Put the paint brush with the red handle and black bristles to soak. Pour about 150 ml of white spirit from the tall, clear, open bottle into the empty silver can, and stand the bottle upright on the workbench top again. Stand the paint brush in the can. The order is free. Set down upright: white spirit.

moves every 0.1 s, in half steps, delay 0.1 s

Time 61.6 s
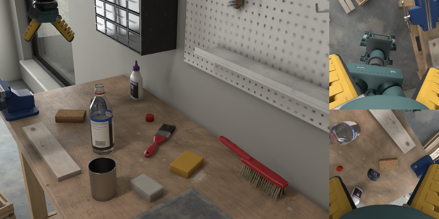C527 R412580527500600500400500493087e373513454 L296567555500600500600500506087e248515486

hold
R502500501498498496500
R502500504495492491500
R504504508491484483500
R504506511484476475500
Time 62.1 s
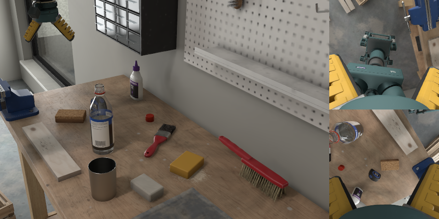C527 R412580527505600497401504489087e373513454 L296567555500600500600500506087e248515486

R506512512478470467500
R508518516473466463500
R510526516469466462500
R510532516466466463500
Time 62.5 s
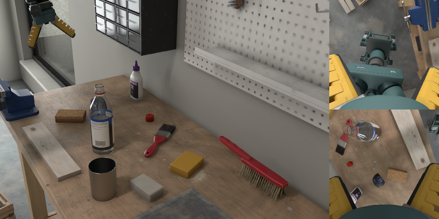C527 R413583529526596487407521470087e375513458 L296567555500600500600500506087e248515486

R510540513462468465500
R511546512461470466500
R513552510459472468500
R511558509456472468500
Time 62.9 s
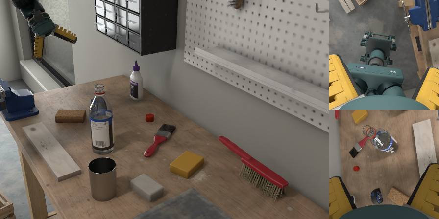C527 R416592532556578471427531440087e379516470 L296567555500600500600500506087e248515486

R512564507455474470500
R515572504452478470500
R516578502451482471500
R517584501451482471500
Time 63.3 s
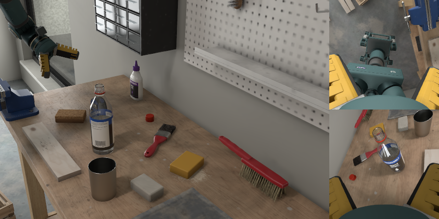C527 R418606534576552461445521419087e383522487 L296567555500600500600500506087e248515486

R517586498452486474500
R518582494459490478500
R515568494471494485500
R512552494485496493500
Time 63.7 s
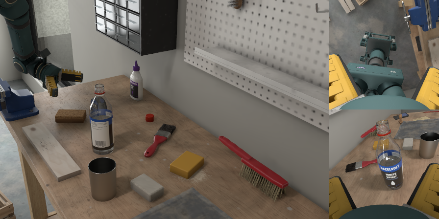C527 R422623533587524457455503411087e387537508 L296567555500600500600500506087e248515486

R505530497
R502512497500500500500
hold
R500500500
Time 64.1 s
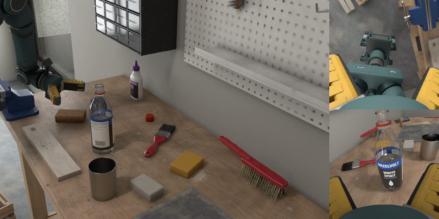C527 R423628533588521457456500410087e388544514 L296567555500600500600500506087e248515486

hold
R505506497500500497500
R516516490498500496500
R531530481496500492500e521532512
R545544472493500487500
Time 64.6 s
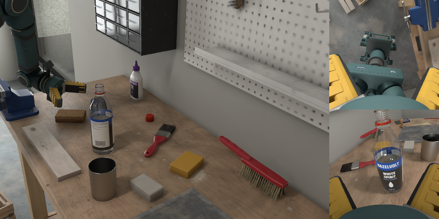C527 R425630531588518456456500410087e389545515 L296567555500600500600500506087e248515486

R555552467491500483500
R555550467492500484500
R544542471493500487500
R533532478495500491500
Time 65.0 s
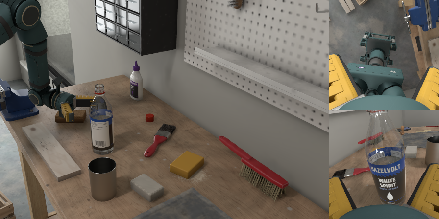C527 R436641525589506455455500411087e394556520 L296567555500600500600500506087e248515486

R519518489497500495500
R508508496500500497500
hold
hold
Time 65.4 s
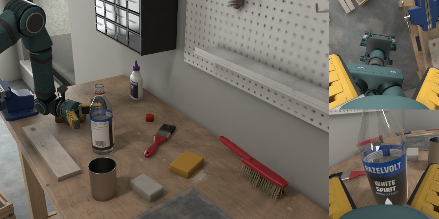C527 R439644523589501455455500411087e397562522 L296567555500600500600500506087e248515486

R500500500
R509502495
R519504489498500499500
R532506482
R540508478500500497500
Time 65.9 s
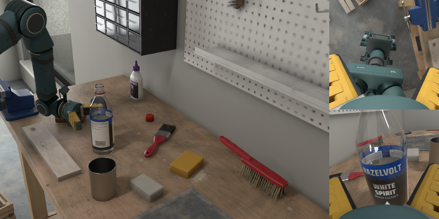C527 R442645521589501455455500411087e397562521 L296567555500600500600500506087e248515486

R539506480
R531502484
R524498489
R517500491
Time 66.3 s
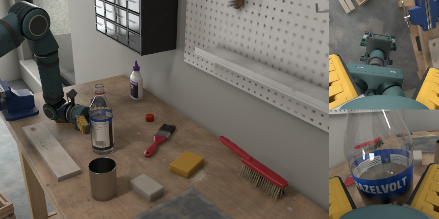C527 R449646518589500455455500411087e400564520 L296567555500600500600500506087e248515486

R511500496
R504500498
hold
R498500499500500500476
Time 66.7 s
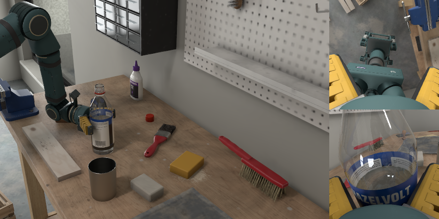C527 R451645516589500455455500411087e401563519 L296567555500600500600500506087e248515486

hold
hold
hold
hold
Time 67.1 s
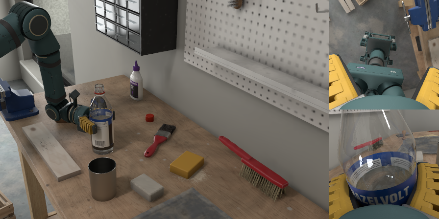C527 R451645516589500455455500411071e401563519 L296567555500600500600500506087e248515486

hold
hold
hold
R500494500
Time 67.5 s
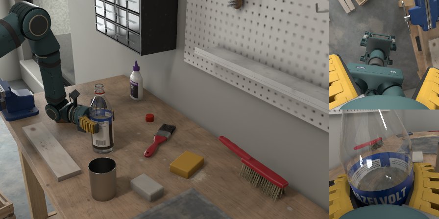C527 R451645516589500455455500411065e401563519 L296567555500600500600500506087e248515486

R500488500500500500490
R500480500
R500478500e503482487
R500482500
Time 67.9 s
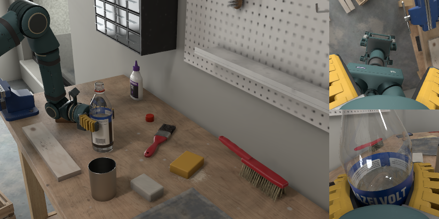C527 R451643516589500455455500411065e401562518 L297567555500600500600500506087e248515486

hold
hold
hold
hold
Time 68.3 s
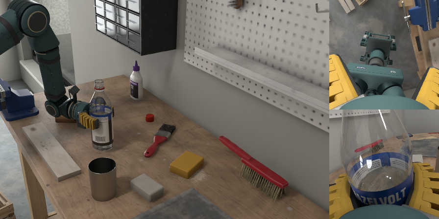C527 R451642516589500455455500411064e401560517 L297567555500600500600500506087e248515486

hold
R501484498
R505470497
R520454488503504500500
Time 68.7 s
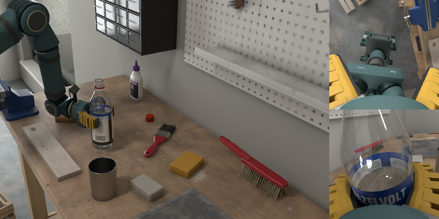C527 R452640516589500455455500411063e401560516 L297567555500600500600500506087e248515486

R533448478505508497500
R542456472515510491500
R542472472525510484500
R542484472531510481500
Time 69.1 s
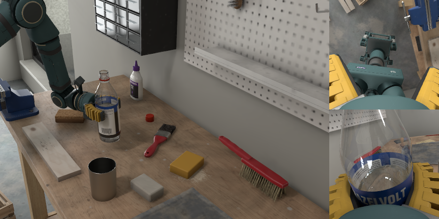C527 R458631512587500450451509413063e401552511 L297567555500600500600500506087e248515486

R545488469531512481500
R546494468531510481500
R550498466531510481500
R547504466529510480500
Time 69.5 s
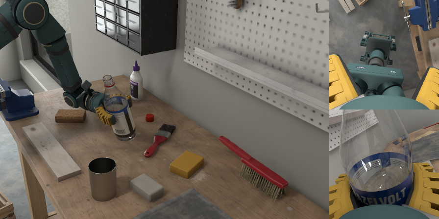C527 R468630506583500444447535422063e404552507 L297567555500600500600500506087e248515486

R546506465529510480500
R544510464530510478500
R545512462530510478500e528522481
R541516464529510477500
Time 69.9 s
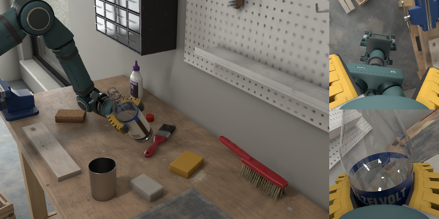C527 R478631498578500438449558436063e409556505 L297567555500600500600500506087e248515486

R539518464527510476500
R532522466527510476500
R526524467527510476500
R519526469528510474500
